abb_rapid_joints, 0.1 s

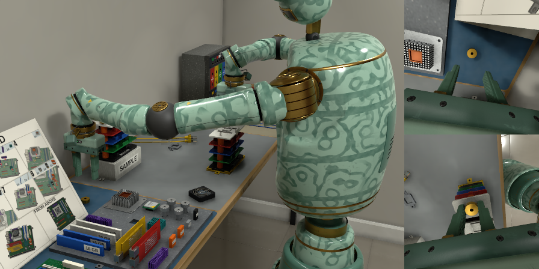R joints 95 53 -88 133 123 -111 25, 368 -196 148, -1 0 -100, -100 1 1, 24. L joints 84 23 -68 43 104 -110 -38, 653 277 85, 1 0 -100, 100 -2 1, 46. Torso joints 291. Base. Camera -159 1404 698, 35 -87 -34, -93 -38 1
T_ROB_R: MoveAbsJ [94.7,53.2,-87.9,132.5,123.3,-110.6,25.4], vmax, fine, tool0;
T_ROB_R: g_MoveTo 23.8;
T_ROB_L: MoveAbsJ [84.0,22.8,-67.9,43.2,104.0,-109.6,-38.2], vmax, fine, tool0;
T_ROB_L: g_MoveTo 46.5;
Set_torso [291.2];
Set_base [0.0,0.0,0.0];

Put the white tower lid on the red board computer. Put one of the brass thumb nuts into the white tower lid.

T_ROB_R: MoveAbsJ [93.9,53.2,-88.0,132.4,122.1,-110.2,25.1], vmax, fine, tool0;
T_ROB_R: g_MoveTo 19.5;
